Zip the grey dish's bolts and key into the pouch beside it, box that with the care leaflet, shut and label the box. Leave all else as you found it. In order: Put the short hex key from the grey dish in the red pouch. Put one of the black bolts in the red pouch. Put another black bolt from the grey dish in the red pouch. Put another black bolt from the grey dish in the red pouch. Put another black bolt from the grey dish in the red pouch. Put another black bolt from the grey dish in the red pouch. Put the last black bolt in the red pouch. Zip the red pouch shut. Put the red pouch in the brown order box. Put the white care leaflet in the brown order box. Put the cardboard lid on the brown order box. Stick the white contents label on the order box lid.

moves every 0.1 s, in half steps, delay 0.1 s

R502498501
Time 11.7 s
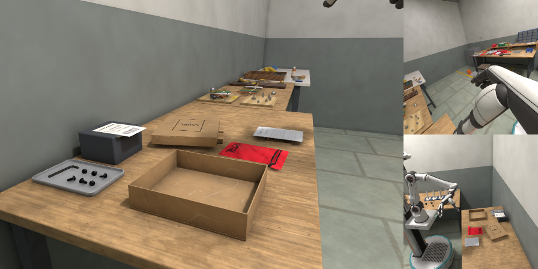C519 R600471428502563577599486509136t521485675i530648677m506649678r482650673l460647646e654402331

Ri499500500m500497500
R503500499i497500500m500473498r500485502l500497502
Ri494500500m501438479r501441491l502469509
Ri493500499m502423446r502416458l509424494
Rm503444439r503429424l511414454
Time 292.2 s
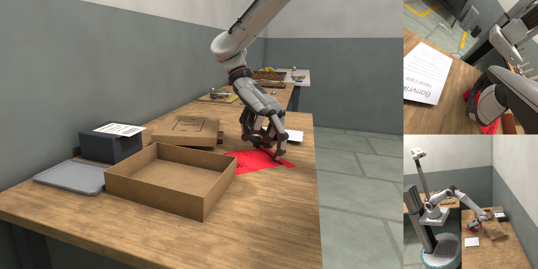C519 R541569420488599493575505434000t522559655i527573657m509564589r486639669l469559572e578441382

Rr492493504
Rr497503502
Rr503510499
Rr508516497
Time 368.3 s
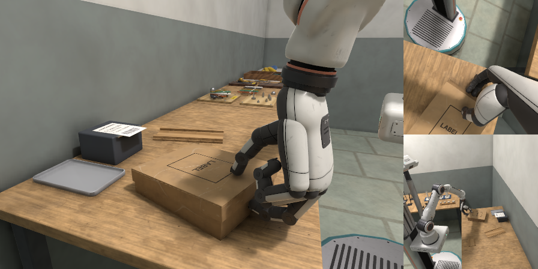C519 R522557350445569547553572455041t522537676i534598678m509599677r486559585l470557577e606428379

Rt500501500m500499500r500500501l500500501
R503498499t500497500i500502500m500502500r500500503l500499502
Rt500492500i500506500m500506501r500497505
R505500498t500490501i500508500m500507501r500497505l500500502
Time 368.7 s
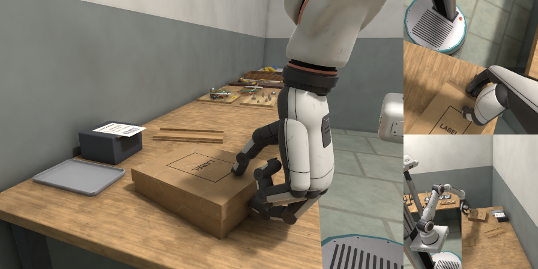C519 R522557350445569547553572455044t522535676i534600678m509600677r486558588l469556579e606428379

R506502496r500498504l501500502
R510500494r500500503l501500502
R510498494r500501502l500500502
R512498493r500501502l500500502
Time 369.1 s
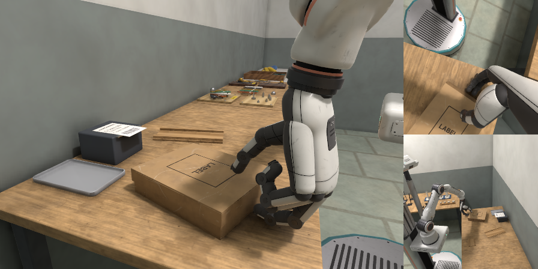C519 R524557349445569547553572455057t522527677i534605678m509605678r486556592l469556581e607428378

R512496493l500500503
R512494493r500501501
R510494494
Rl501499501
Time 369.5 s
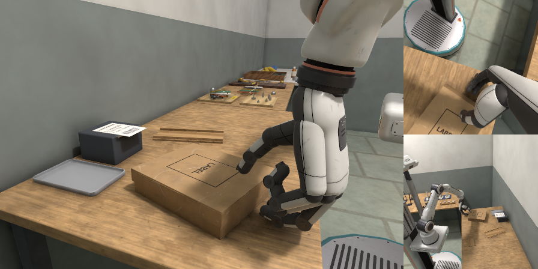C519 R526556347445569547553572455057t522527677i534605678m509605678r486557594l469556584e608427378

R504498502
hold
R502498501
R502486501t500506500i500496500m500495500
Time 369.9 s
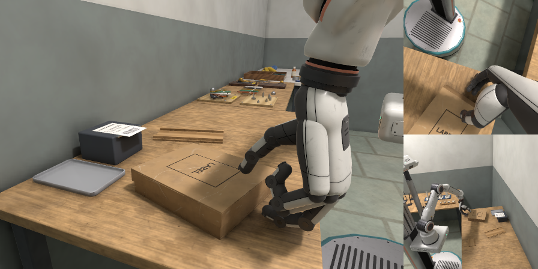C519 R526556347445569547553572455057t522527677i534605678m509605678r486557594l470555585e608427378

R503462499t500512500i500490500m500489500
R498440504500498500500t500505499i500499500m500498499
R486428515501494503500t501516497i499493499m499493498r500500497l500501498
R468436534505492504500t500503500i500497500m500497500r499500500l500501500
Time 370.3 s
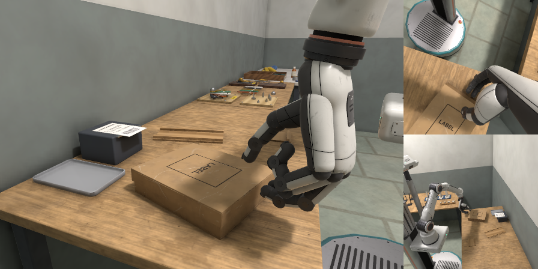C519 R525545348443569545553573457041t522537676i534600678m509599677r486557594l470555584e612422381

R451450552505490507500i500496501m500497501l500500501
R438470564504490506500i500498501m500499501r500500501
R432484572504490506500t500512497i499494499m500494498r500500498l501500499
R431492575505490507500t500499500i500498500m500499500r501500500l501500500
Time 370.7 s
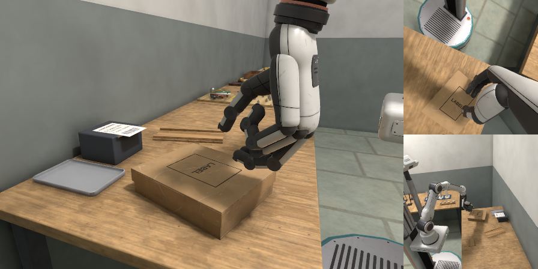C519 R512537361437565542554576463031t522542676i533594678m509594677r486557593l470556585e610420387

R434496573505490507500
R431496574504488506500r500500501l500500501
R432498572504488506500
R431498574504490506500
